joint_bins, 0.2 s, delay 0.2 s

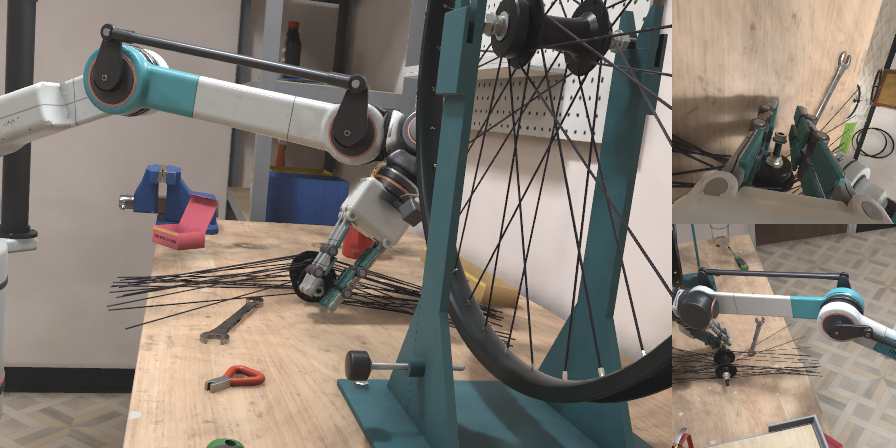R joints -16 69 96 -25 114 -122, 800 120 41, -28 -48 -83, -65 -54 53, 23. Torso joints 18. Camera 1302 -673 275, -52 84 -15, 84 54 10

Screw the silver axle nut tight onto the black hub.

132 99 147 144 98 136 49 128
